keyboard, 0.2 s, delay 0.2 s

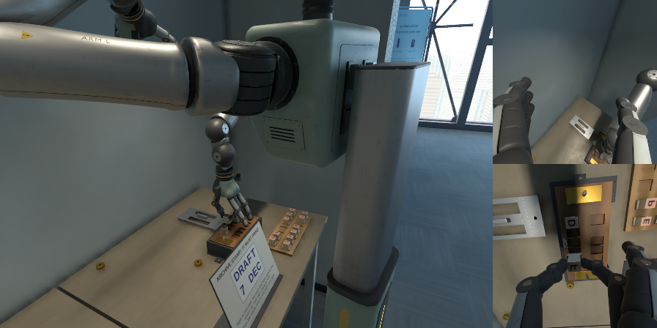R -82 528 837, 0 100 0, 89 0 -47, 15, tips 0 -18 144, 23 78 145, 0 15 146, -23 89 140. L -273 -34 818, -14 43 89, 99 1 15, 126, tips 0 76 145, 23 -74 147, 0 -74 147, -23 -74 147. Base. Camera 1423, -1 37 93, 100 3 0

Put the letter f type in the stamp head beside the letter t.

R> f10 x15
